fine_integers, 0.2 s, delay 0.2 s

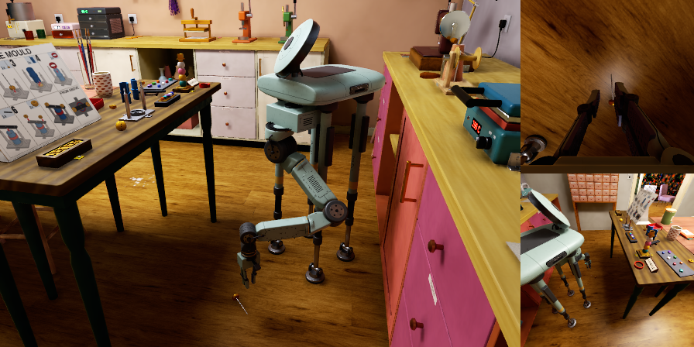R 506 124 191, 0 0 -100, 98 -18 0, 24. Base. Camera 1219 1103 1285, -56 -70 -43, -78 63 -1
50627,12438,19064,24088,20154,-57,2401,0,0,0

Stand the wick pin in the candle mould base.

51475,9820,12667,23936,20205,-14,2403,5,4,3
